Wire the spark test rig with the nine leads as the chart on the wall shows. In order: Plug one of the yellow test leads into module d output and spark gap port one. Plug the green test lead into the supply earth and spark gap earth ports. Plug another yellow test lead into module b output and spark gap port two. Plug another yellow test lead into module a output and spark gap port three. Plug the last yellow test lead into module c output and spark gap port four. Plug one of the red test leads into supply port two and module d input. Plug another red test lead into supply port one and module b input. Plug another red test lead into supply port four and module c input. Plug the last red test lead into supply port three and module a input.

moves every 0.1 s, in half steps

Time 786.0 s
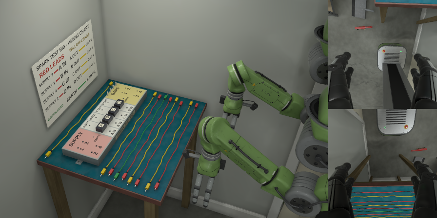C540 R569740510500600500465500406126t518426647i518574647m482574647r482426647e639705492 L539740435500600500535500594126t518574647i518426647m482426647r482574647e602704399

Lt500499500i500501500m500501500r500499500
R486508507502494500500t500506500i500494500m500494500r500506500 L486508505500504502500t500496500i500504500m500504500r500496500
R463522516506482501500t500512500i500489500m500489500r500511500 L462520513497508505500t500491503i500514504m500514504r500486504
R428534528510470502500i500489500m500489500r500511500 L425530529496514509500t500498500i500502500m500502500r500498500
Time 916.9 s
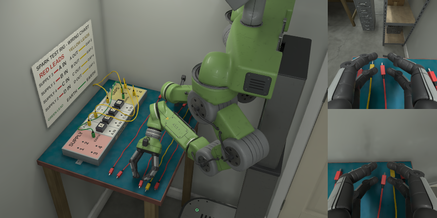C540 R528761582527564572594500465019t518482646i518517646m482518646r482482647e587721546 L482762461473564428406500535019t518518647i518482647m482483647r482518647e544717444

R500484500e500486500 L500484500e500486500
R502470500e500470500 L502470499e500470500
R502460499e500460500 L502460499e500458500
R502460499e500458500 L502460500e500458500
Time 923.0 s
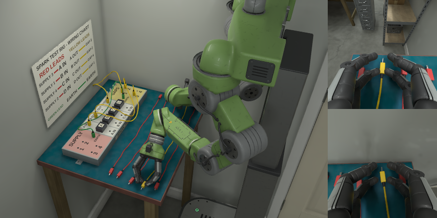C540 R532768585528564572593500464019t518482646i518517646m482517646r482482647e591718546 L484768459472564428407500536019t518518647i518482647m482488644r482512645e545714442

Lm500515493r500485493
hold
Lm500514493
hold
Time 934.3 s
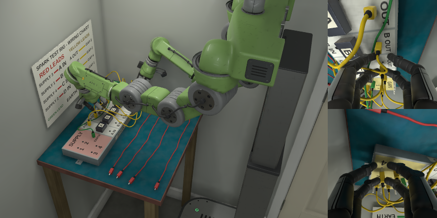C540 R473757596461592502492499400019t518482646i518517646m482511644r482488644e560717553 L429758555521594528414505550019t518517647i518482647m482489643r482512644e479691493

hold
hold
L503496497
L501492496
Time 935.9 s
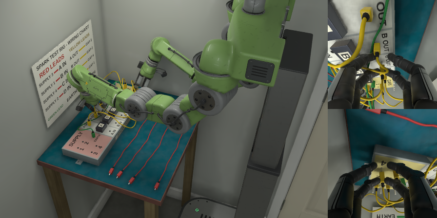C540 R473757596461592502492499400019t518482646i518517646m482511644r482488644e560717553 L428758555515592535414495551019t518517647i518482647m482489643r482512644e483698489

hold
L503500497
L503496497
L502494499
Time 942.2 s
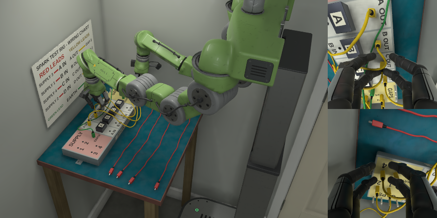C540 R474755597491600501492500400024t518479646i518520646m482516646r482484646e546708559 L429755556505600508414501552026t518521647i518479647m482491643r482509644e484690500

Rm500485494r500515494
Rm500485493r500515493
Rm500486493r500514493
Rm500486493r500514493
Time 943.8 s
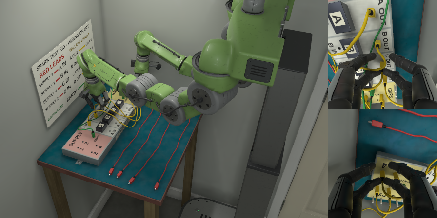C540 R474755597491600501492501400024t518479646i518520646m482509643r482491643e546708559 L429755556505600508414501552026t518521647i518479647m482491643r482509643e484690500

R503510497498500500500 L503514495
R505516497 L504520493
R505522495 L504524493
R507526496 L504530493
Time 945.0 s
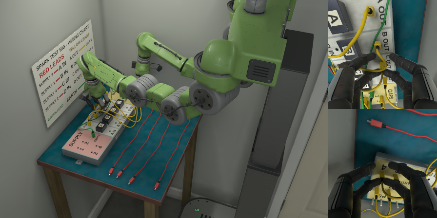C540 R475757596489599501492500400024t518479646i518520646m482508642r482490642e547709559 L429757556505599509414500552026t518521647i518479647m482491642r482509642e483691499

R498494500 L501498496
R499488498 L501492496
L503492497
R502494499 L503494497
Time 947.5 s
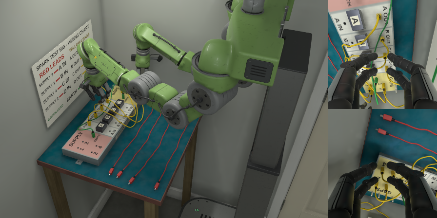C540 R477745596498600505503505400018t518482647i518517647m482518647r482483647e546702559 L432741554504600508414500551019t518518647i518483646m482482647r482518647e487687498

R529490499515466473500 L530476476494500501500
R529498499515462471500 L533486473493498502500
R529502501517460471500 L535492473493498502500
R531504499520460470500 L536494472493498502500
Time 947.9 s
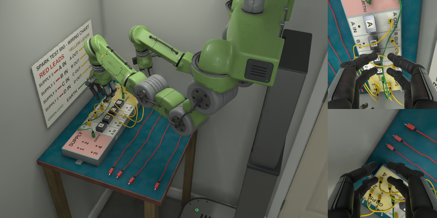C540 R484744597514597519531514406018t518482647i518517647m482518647r482483647e544702557 L438737549502600504414500551019t518518647i518483646m482482647r482518647e493688495

R532506497520460470500 L536494472493500502500
R532506497520460470500e509510481 L536494472491500502500e514506493
R531506499518462469500e513510480 L535494473492498500500e523512489
R527506498517464473500 L533494475493498502500e522506487
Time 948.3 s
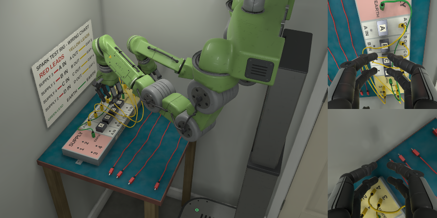C540 R491744598526589538560516422018t518482647i518517647m482518647r482483647e547705552 L445735544500600499413501550019t518518647i518483646m482482647r482518647e499691491

R523506497514470477500 L528498478
R517502498510478484500 L520496484496500501500
R511502496507486489500 L513498491
L507500496
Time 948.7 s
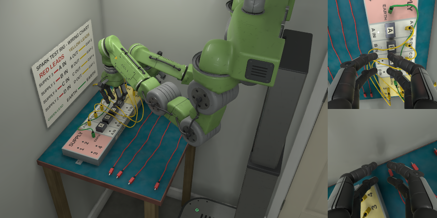C540 R494745598529581550575513435018t518482647i518517647m482518647r482483647e550709550 L450735541498600496413501549019t518518647i518483646m482482647r482518647e503691489

L503500497498500500500
hold
hold
R507500498502498499500 L503500486498500501500
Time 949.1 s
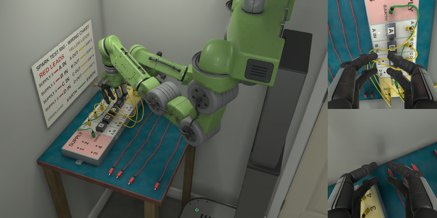C540 R494745598530581550575513435018t518482647i518517647m482518647r482483647e550709550 L450735540499600495413501549019t518518647i518483646m482482647r482518647e503691489

R512502495502496499500 L503504472493498502500
R516506492503494497500 L501508453488496505500
R523510489503494495500e507508496 L501510436484496508500e518504476
R530512487504492493500 L501514420479496511500e524508469
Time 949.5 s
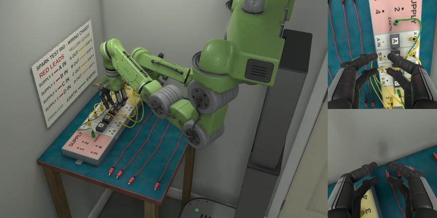C540 R497747597530579553578512438018t518482647i518517647m482518647r482483647e553711549 L450737531495599487412502547019t518518647i518483646m482482647r482518647e506692485

R534514486506490493500 L501518408476496513500
R536516486506488491500 L500520403474496512500
R536516486504488491500 L500520403472496512500
R534516486504490491500 L500522403472494512500
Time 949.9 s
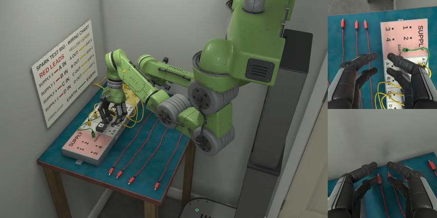C540 R505750595530575559583510446018t518482647i518517647m482518647r482483647e561715546 L450741511487595470410502545019t518518647i518483646m482482647r482518647e512697477

R534516486506490491500 L500522403472494512500
R534516486506490491500 L506522407472494512500
R534514486504488491500 L513524411474496512500
R536514486504488491500 L526528416474496512500
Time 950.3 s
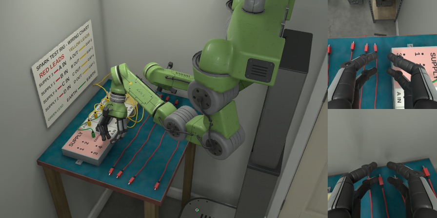C540 R512753592529571564588506453018t518482647i518517647m482518647r482483647e570717545 L451745491481586453409502541019t518518647i518483646m482482647r482518647e519704469

R536516486506490491500 L541530423476496513500
R534516486506490493500 L558534431477496511500
R532516487504490493500 L566536438479496509500
R529516489504492493500 L569538443479496509500e551520450
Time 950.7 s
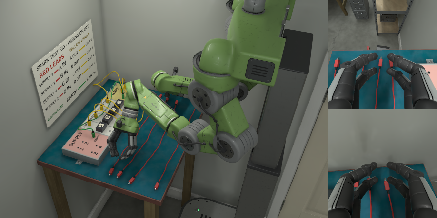C540 R519757590528567569592503460018t518482647i518517647m482518647r482483647e578718544 L462752476476575439407501538019t518518647i518483646m482482647r482518647e531710459

R523516491503492495500 L568538446481496510500
R518516494503494495500 L558536456484496506500
R512512495 L543530467486496505500
R507510496500498498500 L527524480
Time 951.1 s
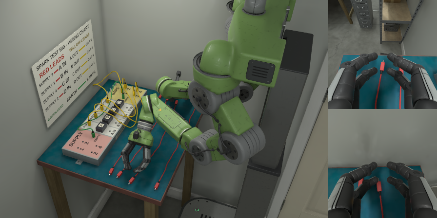C540 R523760588527564572593500464018t518482647i518517647m482518647r482483647e582719545 L475759467473566430407500536019t518518647i518483646m482482647r482518647e539712451

R504506499 L517516490496498501500
hold
hold
hold
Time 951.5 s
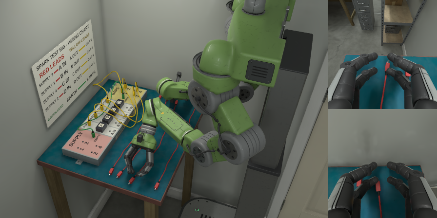C540 R523761588527564572594500465018t518482647i518517647m482518647r482483647e583720545 L477761465473565428406500535019t518518647i518483646m482482647r482518647e540712449

R500500498
L502500500
hold
L500500502
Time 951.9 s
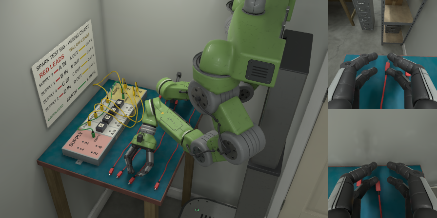C540 R523761588527564572594500465018t518482647i518517647m482518647r482483647e583720545 L477761465473565428406500535019t518518647i518483646m482482647r482518647e540712450

hold
hold
hold
B496500500
B484501500
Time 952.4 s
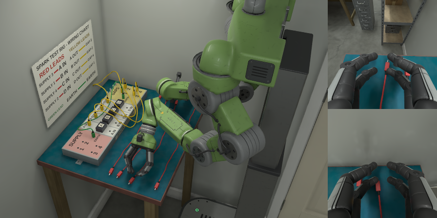C540 R523761588527564572594500465018t518482647i518517647m482518647r482483647e583720545 L477761466474565428406500535019t518518647i518483646m482482647r482518647e540712450

B468502501
L512496495 B458502501
B456502501
B464501501
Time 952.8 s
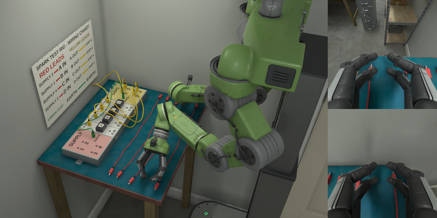C540 R538761581527564572594500465018t518482647i518517647m482518647r482483647e598719538 L492761459474565428406500535019t518518647i518483646m482482647r482518647e555712443

B479501501
hold
hold
hold
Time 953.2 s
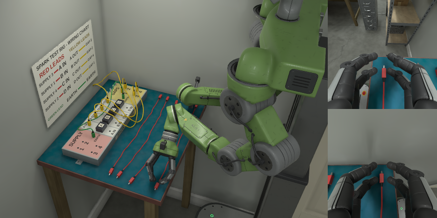C540 R542761579527564572594500465018t518482647i518517647m482518647r482483647e602720536 L496761457474565428406500535019t518518647i518483646m482482647r482518647e559712442

hold
hold
hold
hold
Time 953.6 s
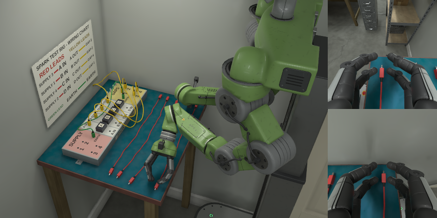C540 R542761579527564572594500465018t518482647i518517647m482518647r482483647e602719536 L496761457474565428406500535019t518518647i518483646m482482647r482518647e559712441

hold
hold
hold
R501512502 L502512507
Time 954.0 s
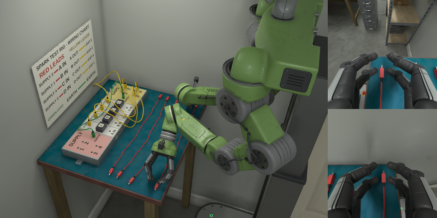C540 R542761579527564572594500465018t518482647i518517647m482518647r482483647e602720536 L496761457474565428406500535019t518518647i518483646m482482647r482518647e559712441

R507522504 L505522514500502502500
R507524504 L504526511
R502520500 L501522502
R500518500 L500516498
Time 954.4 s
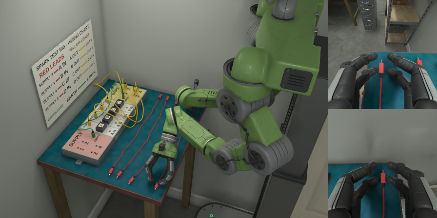C540 R543766580527564572594500465018t518482647i518517647m482518647r482483647e602721536 L496766459473564428406500535019t518518647i518483646m482482647r482518647e558714442

R500512500 L500512500
R500506498
hold
Lm500501500
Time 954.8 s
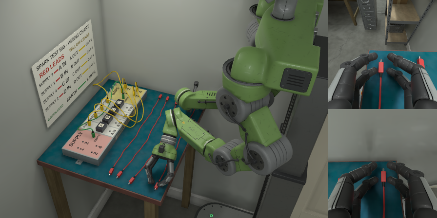C540 R542768580527564572594500465018t518482647i518517647m482518647r482483647e602721536 L496768459473564428406500535019t518518647i518483646m482482647r482518647e558714442

hold
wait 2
R502500500
R501500502
hold
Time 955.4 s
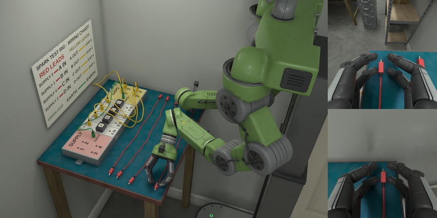C540 R542768580527564572594500465018t518482647i518517647m482518647r482483647e602721536 L496768459473564428406500535019t518518647i518483646m482483647r482518647e558714442

hold
R500500498
hold
Lm500515494r500485494
hold
Lm500515494r500485494
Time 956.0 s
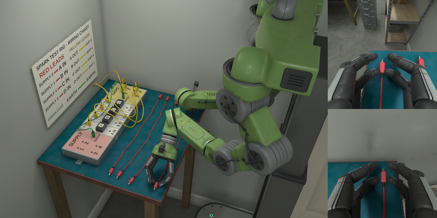C540 R542768580527564572594500465018t518482647i518517647m482518647r482483647e602721536 L496768459473564428406500535019t518518647i518483646m482488645r482512645e558714442

Rr500500499 Lm500515493r500485493
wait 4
Rr500500501
hold
hold
Rm500485494
Rr500510499
Rm500485494r500515494
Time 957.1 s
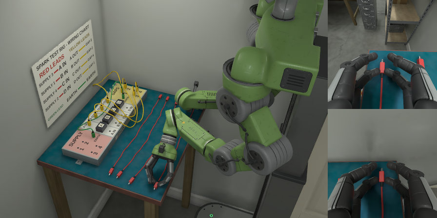C540 R542768580527564572594500465018t518482647i518517647m482509643r482483647e602721536 L496768459473564428406500535019t518518647i518483646m482489644r482511644e558714442

Rm500486493r500515494
Rm500486493r500514494
hold
Rm500486493
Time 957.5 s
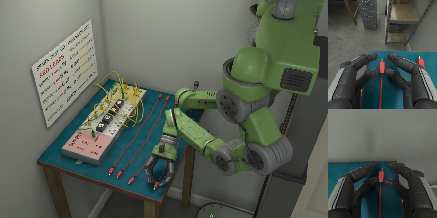C540 R542768580527564572594500465018t518482647i518517647m482508643r482485647e602721536 L496768459473564428406500535019t518518647i518483646m482489644r482511644e558714442

hold
hold
Rm500507499r500510496
Rr500508496
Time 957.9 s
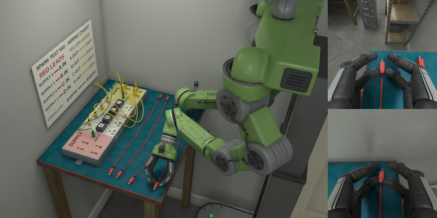C540 R542768580527564572594500465018t518482647i518517647m482508642r482485647e602721536 L496768459473564428406500535019t518518647i518483646m482489644r482511644e558714442

Rm500507499r500506497
Rm500508499r500500499
Rm500509500r500494501
Rm500510502r500489503
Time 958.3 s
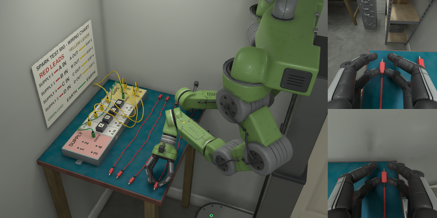C540 R542768580527564572594500465018t518482647i518517647m482519642r482488644e602721536 L496768459473564428406500535019t518518647i518483646m482489644r482511644e558714442

Rm500502503r500493503
Rm500495502r500497501
Rm500493502
Rr500501500
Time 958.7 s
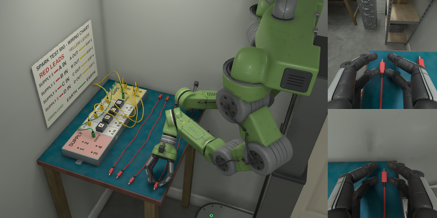C540 R542768580527564572594500465018t518482647i518517647m482520645r482482647e602721536 L496768459473564428406500535019t518518647i518483646m482489644r482511644e558714442

Rm500498502
hold
hold
R500500502
R497500503
